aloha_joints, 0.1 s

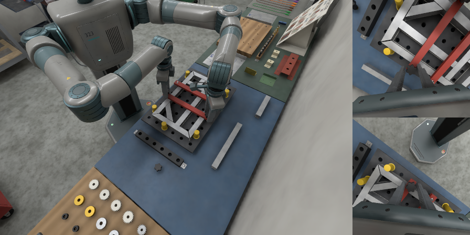R joints 93 -1 -90 109 -87 89 -116, 416 132 99, 0 0 -100, -72 70 0, 42. L joints 93 36 -92 92 93 -90 117, 654 207 98, 0 0 -100, -88 48 0, 42. Torso joints 676. Base. Camera 913 -157 755, -44 30 -85, 60 80 -2
[1.628, 0.631, -1.610, 1.611, 1.615, -1.563, 2.044, 0.33, 1.621, -0.025, -1.568, 1.900, -1.526, 1.557, -2.018, 0.33, 0.676, 0.000, 0.000, 0.000]

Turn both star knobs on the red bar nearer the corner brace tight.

[1.628, 0.633, -1.608, 1.609, 1.617, -1.563, 2.626, 0.33, 1.612, -0.024, -1.559, 1.901, -1.530, 1.571, -2.602, 0.33, 0.676, 0.000, 0.000, 0.000]
